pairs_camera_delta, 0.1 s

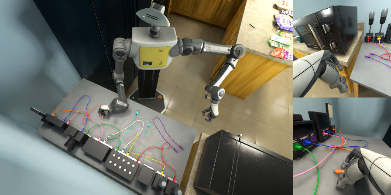R -395 174 1278, -26 80 54, -90 -40 17, 5, tips 17 36 122, 18 66 123, 7 48 67, -12 46 60. L 469 161 1147, -39 54 74, -32 -84 44, 10, tips 17 -32 123, 18 -70 124, 7 -47 81, -11 -43 71. Base. Camera 1229, 4 -47 -88

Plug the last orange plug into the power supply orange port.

R: position x=+1 y=-6 z=-9 rotation rx=+0.1 ry=+0.1 rz=-0.3 grip=+6 thumb thumb_x=-1 thumb_y=-5 thumb_z=+0 index index_x=-1 index_y=+4 index_z=+0 middle middle_x=-1 middle_y=-1 middle_z=+6 ring ring_x=+1 ring_y=-3 ring_z=+8 | L: position x=+0 y=+0 z=+0 grip=+1 thumb thumb_x=+0 thumb_y=+0 thumb_z=+0 index index_x=+0 index_y=+0 index_z=+0 middle middle_x=+0 middle_y=+0 middle_z=+0 ring ring_x=+0 ring_y=+0 ring_z=+0 | base forward=+0 left=+0 turn_left=+0.0
